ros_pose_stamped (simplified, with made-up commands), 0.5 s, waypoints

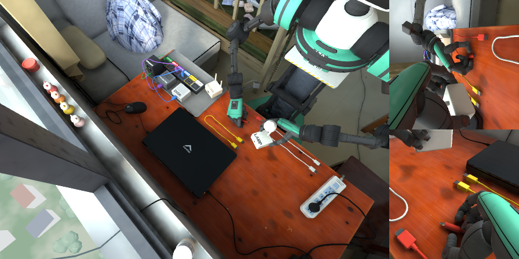R 450 -69 -4, -18 48 -86, 93 36 0, 12, tips 18 28 106, 17 67 107, 6 43 74, -10 40 66, -22 39 59. L 496 65 113, 60 -30 -74, 46 89 1, 55, tips 17 -13 124, 22 -83 125, 4 -83 125, -13 -79 122, -27 -78 109. Base. Camera 910 81 878, -27 -31 -91, -71 71 -3
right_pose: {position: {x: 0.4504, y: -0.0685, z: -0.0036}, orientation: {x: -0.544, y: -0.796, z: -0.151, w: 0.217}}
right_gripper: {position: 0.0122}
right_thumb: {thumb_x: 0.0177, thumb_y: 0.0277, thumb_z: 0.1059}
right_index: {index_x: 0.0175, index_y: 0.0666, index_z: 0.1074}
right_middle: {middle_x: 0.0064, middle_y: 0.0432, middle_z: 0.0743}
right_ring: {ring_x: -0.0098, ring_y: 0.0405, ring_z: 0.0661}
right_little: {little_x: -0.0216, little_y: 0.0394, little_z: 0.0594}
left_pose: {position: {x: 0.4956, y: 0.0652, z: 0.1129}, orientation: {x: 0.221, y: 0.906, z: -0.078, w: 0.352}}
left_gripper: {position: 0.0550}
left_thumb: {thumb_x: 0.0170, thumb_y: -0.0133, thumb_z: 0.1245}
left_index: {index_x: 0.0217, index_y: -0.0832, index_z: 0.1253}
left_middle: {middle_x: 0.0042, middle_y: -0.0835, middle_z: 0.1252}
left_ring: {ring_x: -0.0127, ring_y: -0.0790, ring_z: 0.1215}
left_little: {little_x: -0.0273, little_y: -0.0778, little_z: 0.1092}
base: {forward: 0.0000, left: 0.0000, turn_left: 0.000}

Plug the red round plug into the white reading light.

right_pose: {position: {x: 0.4489, y: -0.0691, z: -0.0050}, orientation: {x: -0.543, y: -0.797, z: -0.141, w: 0.221}}
right_gripper: {position: 0.0028}
right_thumb: {thumb_x: 0.0170, thumb_y: 0.0331, thumb_z: 0.1067}
right_index: {index_x: 0.0183, index_y: 0.0578, index_z: 0.1080}
right_middle: {middle_x: 0.0063, middle_y: 0.0432, middle_z: 0.0742}
right_ring: {ring_x: -0.0098, ring_y: 0.0405, ring_z: 0.0662}
right_little: {little_x: -0.0214, little_y: 0.0394, little_z: 0.0591}
left_pose: {position: {x: 0.4958, y: 0.0652, z: 0.1137}, orientation: {x: 0.220, y: 0.906, z: -0.079, w: 0.353}}
left_gripper: {position: 0.0406}
left_thumb: {thumb_x: 0.0209, thumb_y: -0.0704, thumb_z: 0.0994}
left_index: {index_x: 0.0207, index_y: -0.0488, index_z: 0.1165}
left_middle: {middle_x: 0.0044, middle_y: -0.0631, middle_z: 0.1196}
left_ring: {ring_x: -0.0120, ring_y: -0.0707, ring_z: 0.1205}
left_little: {little_x: -0.0274, little_y: -0.0776, little_z: 0.1092}
base: {forward: -0.0001, left: 0.0000, turn_left: 0.000}
